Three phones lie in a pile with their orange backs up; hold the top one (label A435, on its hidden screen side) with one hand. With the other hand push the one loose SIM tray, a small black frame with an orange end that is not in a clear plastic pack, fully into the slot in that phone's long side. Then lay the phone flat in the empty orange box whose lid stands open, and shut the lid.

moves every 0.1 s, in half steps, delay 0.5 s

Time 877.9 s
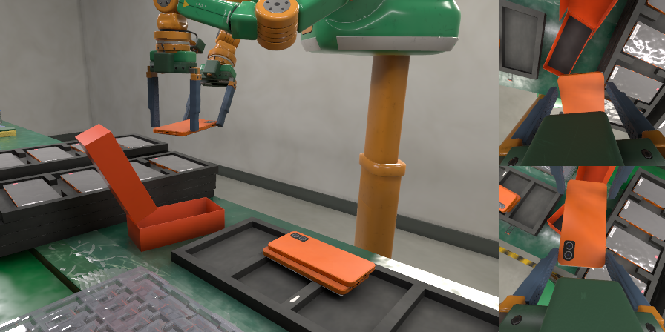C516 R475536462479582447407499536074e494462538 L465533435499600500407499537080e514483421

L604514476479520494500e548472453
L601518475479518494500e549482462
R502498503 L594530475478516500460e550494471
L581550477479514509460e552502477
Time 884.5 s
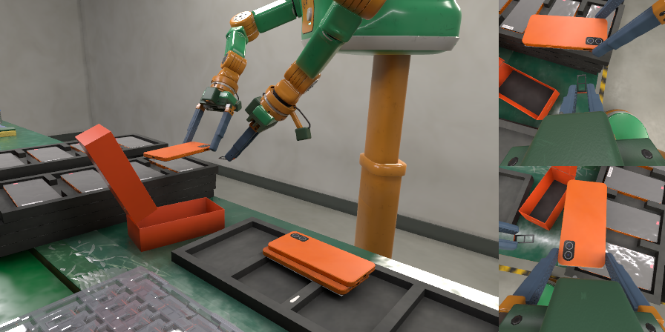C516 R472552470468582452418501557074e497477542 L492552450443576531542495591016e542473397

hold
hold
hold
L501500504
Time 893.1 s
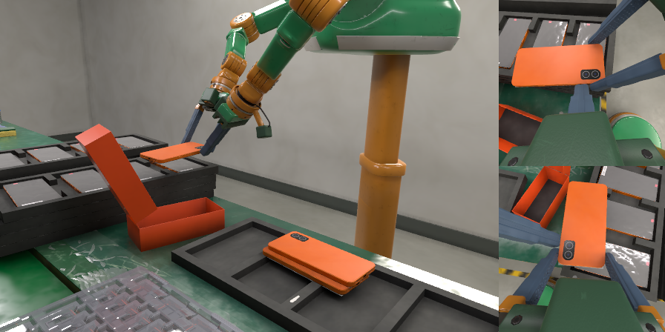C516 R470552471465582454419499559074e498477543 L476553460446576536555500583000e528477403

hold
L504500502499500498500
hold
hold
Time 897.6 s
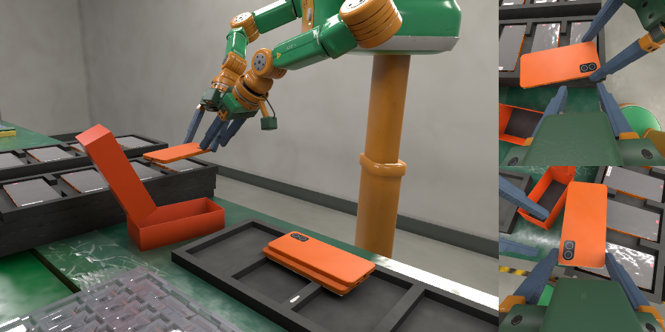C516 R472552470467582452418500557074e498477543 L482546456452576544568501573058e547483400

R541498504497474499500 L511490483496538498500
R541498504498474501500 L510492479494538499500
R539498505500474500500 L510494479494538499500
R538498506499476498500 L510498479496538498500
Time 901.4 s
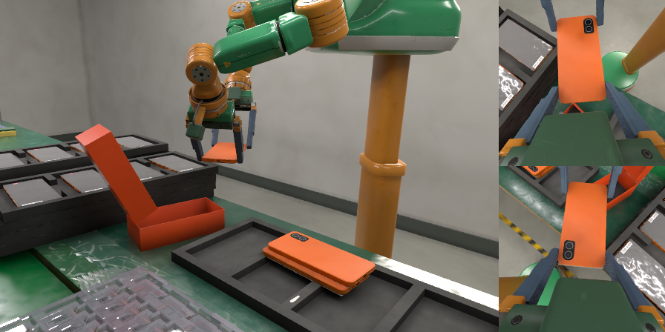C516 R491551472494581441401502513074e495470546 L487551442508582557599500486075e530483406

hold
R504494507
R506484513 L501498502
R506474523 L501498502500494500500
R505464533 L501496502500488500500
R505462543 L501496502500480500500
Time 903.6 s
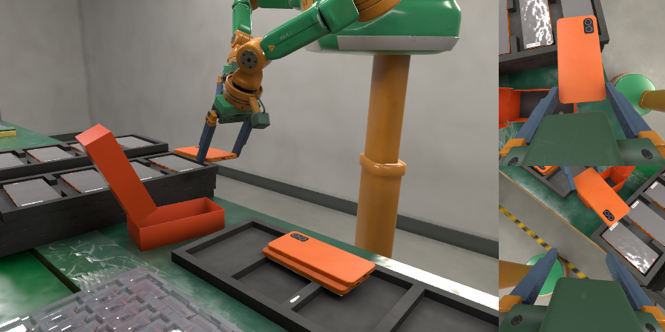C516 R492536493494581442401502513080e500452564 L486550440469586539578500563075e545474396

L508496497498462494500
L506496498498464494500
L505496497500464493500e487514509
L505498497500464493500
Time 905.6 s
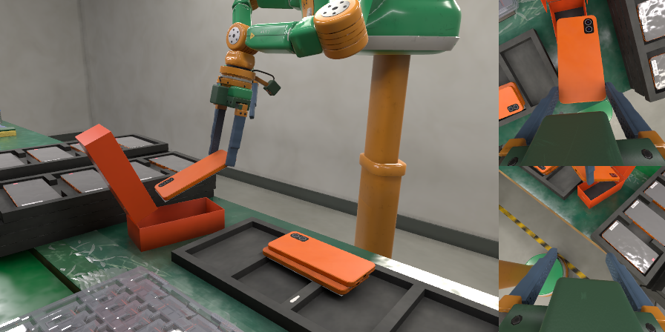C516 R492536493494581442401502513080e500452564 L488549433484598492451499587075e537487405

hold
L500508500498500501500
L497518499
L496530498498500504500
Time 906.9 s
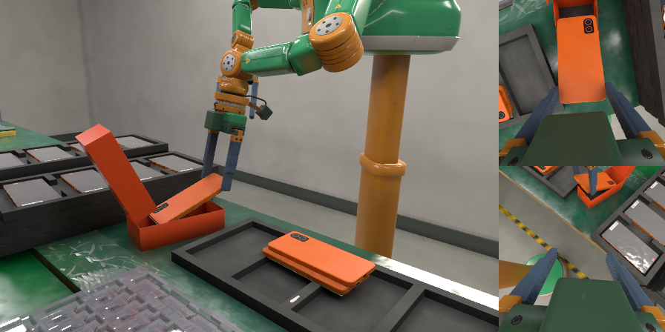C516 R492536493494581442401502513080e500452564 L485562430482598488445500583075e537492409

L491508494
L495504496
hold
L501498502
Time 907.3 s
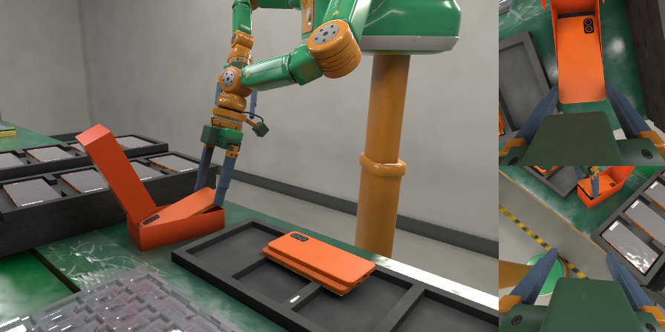C516 R492536493494581442401502513080e500452564 L481569428477596485445500583075e537495412

hold
hold
L501500502500500500510
hold
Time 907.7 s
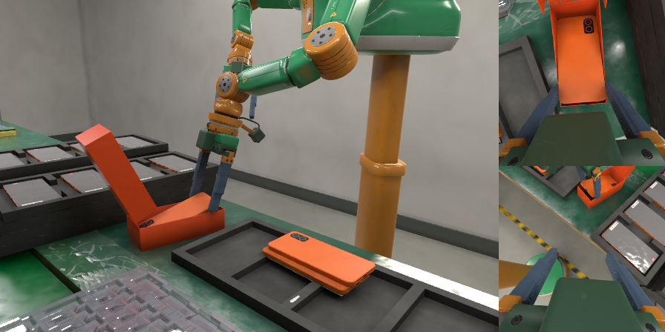C516 R492536493494581442401502513080e500452564 L479571426476596484445500583075e536495413

L503496501
L502480499
L499462498
L499456498
L499458498e493482486
L499474498e493486490
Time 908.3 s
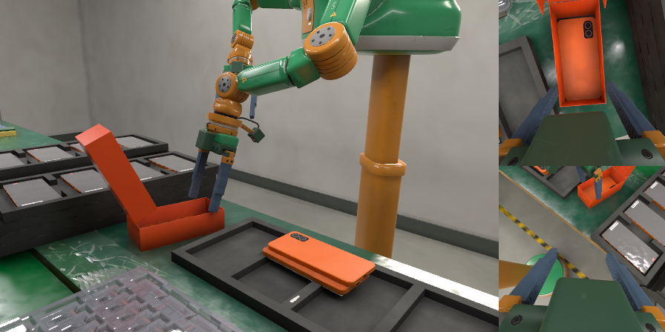C516 R492536493494581442401502513080e500452564 L479571426476596484445500583080e536495413

hold
hold
L491480497496500505460
L478456488492500510460
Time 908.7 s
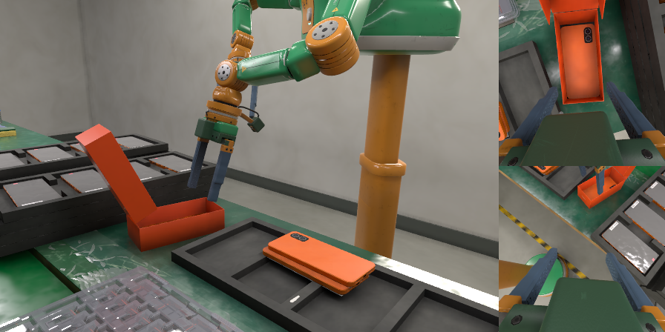C516 R492536493494581442401502513080e500452564 L479565426476596484445500583080e536493411

L465434480491500516460
L456418477487500521460
L451408473486500522460
L449406471486498522500
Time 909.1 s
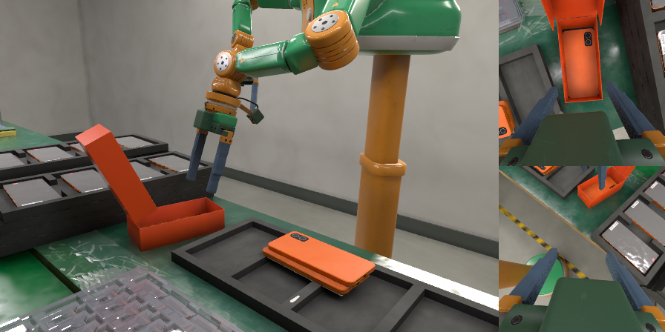C516 R492536493494581442401502513080e500452564 L478561426476596484445500583080e535491409

L446412469486498522500
L441420465486500522500
L431438457485500520500
L423458450486500519500
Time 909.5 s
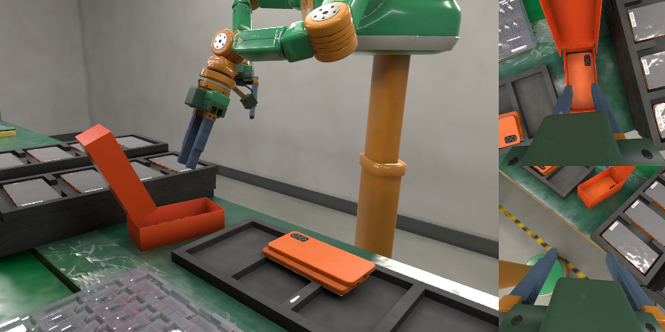C516 R492536493494581442401502513080e500452564 L471547422465591478445500584020e534488407

L422478449488500515500
L424494452492500513500
R503500501 L432516456
L443536461
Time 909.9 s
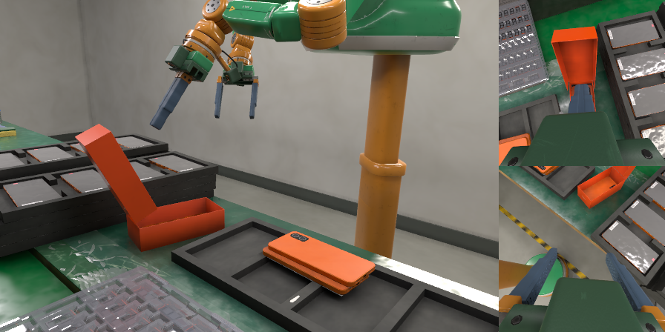C516 R492536493494581442401502513080e500452564 L458528415452582469445500583000e530483406

L456544470
L466542477
L479534487
L492524496
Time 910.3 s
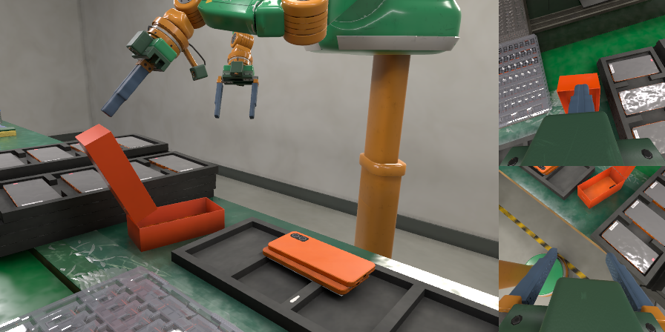C516 R492536493494581442401502513080e500452564 L440523403444574462445500583000e523482410

hold
L504502502
hold
hold
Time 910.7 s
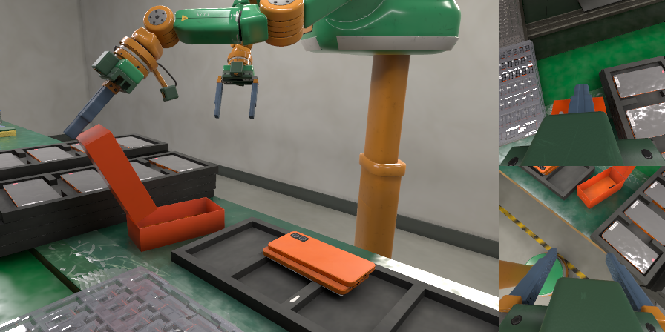C516 R492536493494581442401502513080e500452564 L429532396443573462444500583000e514482418

hold
hold
L507498503
hold
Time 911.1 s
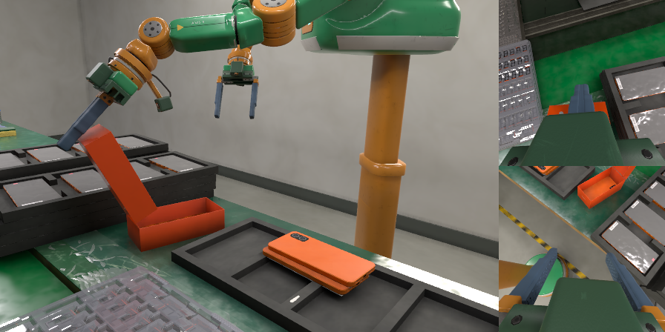C516 R492536493494581442401502513080e500452564 L427535395442572462444500583000e513482421

hold
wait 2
L509494506
L519490511
L533486521498500501500
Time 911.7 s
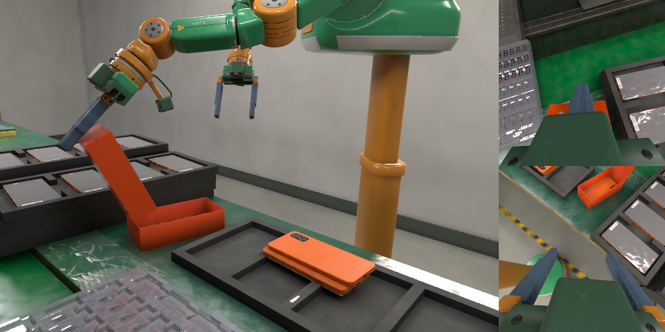C516 R492536493494581442401502513080e500452564 L428535395442572462445500583000e513482421

L549482530e538506463
L563486540
L569490545
L571500549
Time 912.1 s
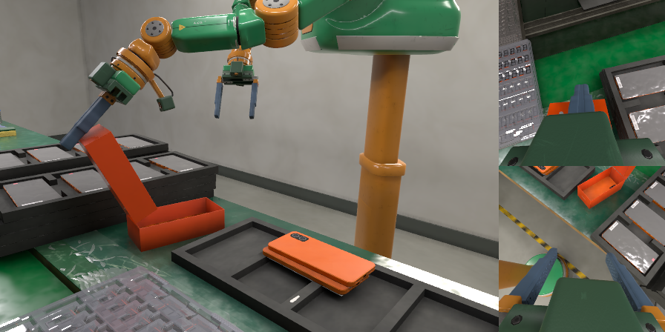C516 R492536493494581442401502513080e500452564 L429534395442572462444500583000e514483420

L571508549
L571518549
L570528547502500499500
L568536544
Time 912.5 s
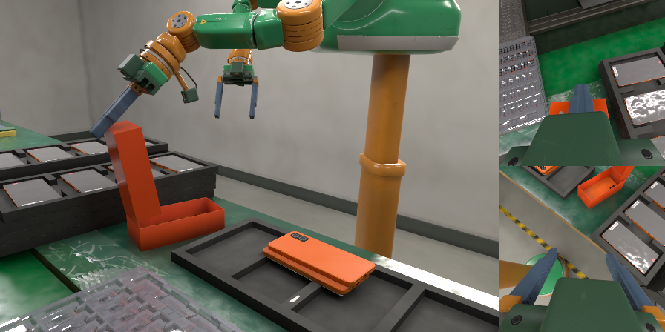C516 R492536493494581442401502513080e500452564 L440531403442571461445500583000e522484412

L561542541
L548538533
L533528524
L518516512
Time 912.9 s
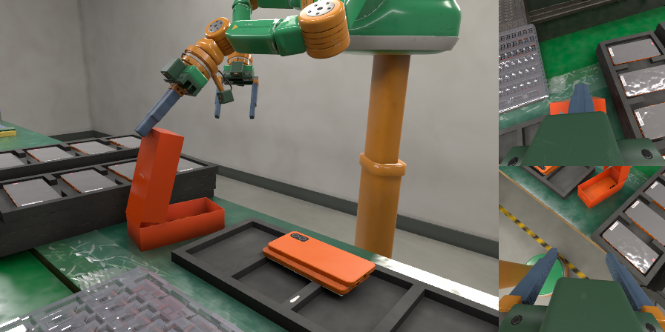C516 R492536493494581442401502513080e500452564 L456533413442572461445500583000e532487408

hold
L503502501500500500500
hold
hold
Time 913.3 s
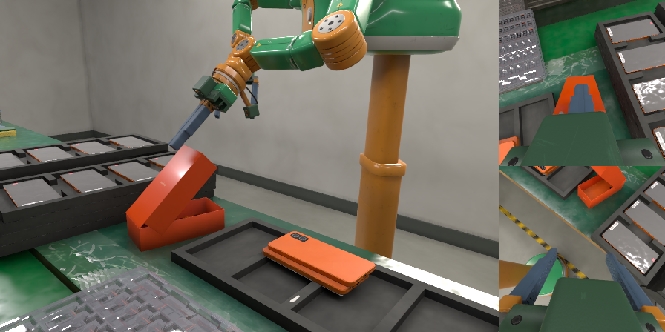C516 R492536493494581442401502513080e500452564 L467541421442572461445500583000e538491408

hold
L501498502
hold
L500500500
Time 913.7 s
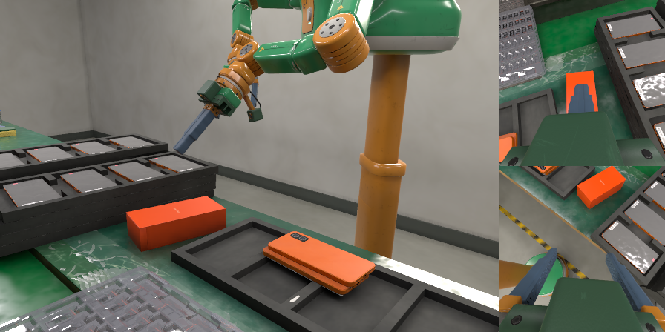C516 R492536493494581442401502513080e500452564 L469543421442572461445500583000e539492409

L500500500e493494497
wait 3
L513480508500500500540
L522460514500500500540
L526454517500500500540
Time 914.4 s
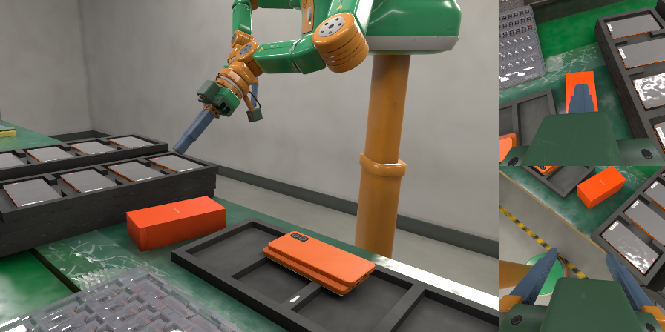C516 R492536493494581442401502513080e500452564 L468543421442572461445500583000e538492409

L524458515500500500540
L516474509500500500532
hold
hold
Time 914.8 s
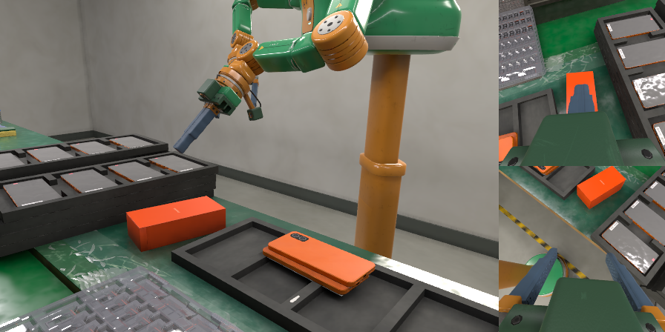C516 R492536493494581442401502513080e500452564 L469541422442572462445500583008e538491408

hold
hold
hold
hold
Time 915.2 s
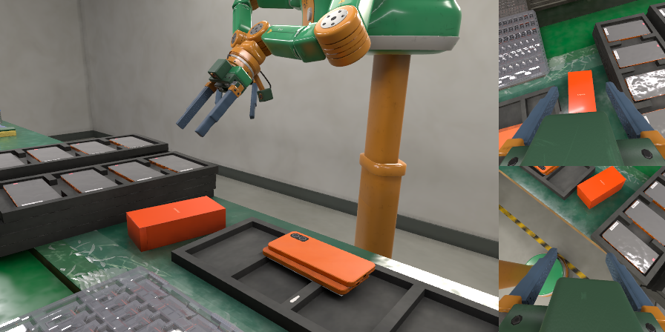C516 R492536493494581442401502513080e500452564 L474533425442572462445500584080e539490407

hold
hold
hold
hold
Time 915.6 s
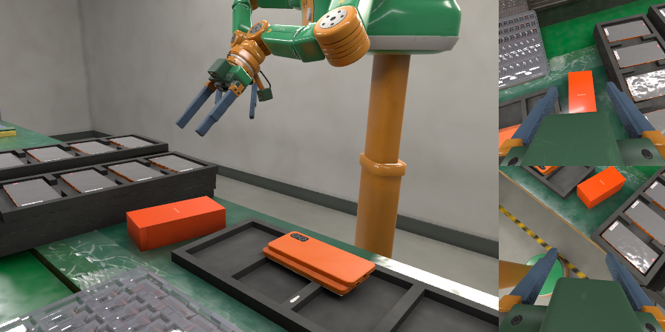C516 R492536493494581442401502513080e500452564 L473533425442572462445500584080e538490407

hold
hold
hold
hold
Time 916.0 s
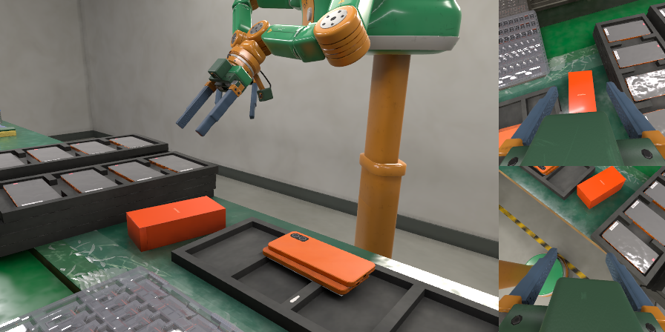C516 R492536493494581442401502513080e500452564 L473533425442572462445500584080e538490407

hold
hold
hold
hold
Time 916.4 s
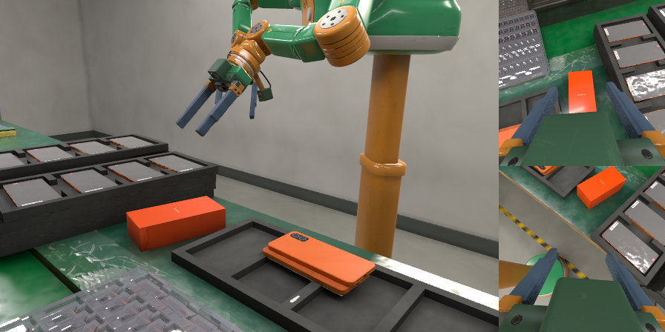C516 R492536493494581442401502513080e500452564 L473533425442572462445500584080e538490407

done
